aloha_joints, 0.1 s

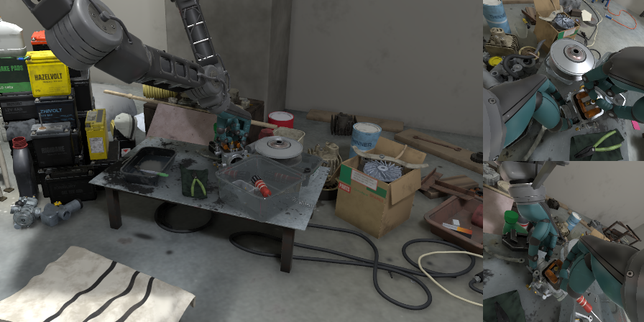R joints 34 15 -78 66 17 -32 36, 493 13 100, 1 0 -100, 81 58 1, 0, tips 18 38 106, 19 53 108, 7 44 63, -10 42 56. L joints 58 15 -137 52 57 10 116, 479 64 59, -28 -70 -66, -89 -8 46, 18, tips 14 -23 125, 16 -68 125, 7 -43 68, -10 -41 61. Torso joints 10. Base. Camera 459 -1126 639, 4 89 -46, 100 -4 2
[1.009, 0.255, -2.395, 0.902, 0.990, 0.168, 2.028, 0.19, 0.014, -0.023, 0.125, 0.016, -0.068, 0.125, 0.007, -0.043, 0.068, -0.010, -0.041, 0.061, 0.589, 0.270, -1.356, 1.156, 0.300, -0.561, 0.631, 0.00, 0.018, 0.038, 0.106, 0.019, 0.053, 0.108, 0.007, 0.044, 0.063, -0.010, 0.042, 0.056, 0.010, 0.000, 0.000, 0.000]

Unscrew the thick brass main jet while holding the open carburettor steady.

[1.007, 0.261, -2.388, 0.907, 0.989, 0.164, 2.019, 0.03, 0.014, -0.028, 0.124, 0.015, -0.066, 0.124, 0.007, -0.043, 0.068, -0.010, -0.041, 0.061, 0.690, 0.279, -1.508, 1.107, 0.571, -0.443, 0.394, 0.00, 0.020, 0.056, 0.095, 0.023, 0.035, 0.095, 0.007, 0.044, 0.063, -0.010, 0.041, 0.057, 0.009, 0.000, 0.000, 0.000]
